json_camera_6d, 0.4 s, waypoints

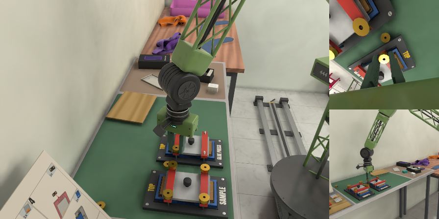R 36 128 881, 0 82 57, -90 -25 35, 24. Base. Camera 1470, 0 -82 -57
{"arm": {"position": [0.036, 0.128, 0.881], "rotation": [-0.431, 0.509, -0.745, -0.902, -0.247, 0.353], "gripper": 0.024}, "base": [0.000, 0.000, 0.000]}

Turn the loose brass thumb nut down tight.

{"arm": {"position": [0.037, 0.128, 0.881], "rotation": [-0.483, 0.500, -0.719, -0.876, -0.278, 0.394], "gripper": 0.034}, "base": [0.000, 0.000, 0.000]}
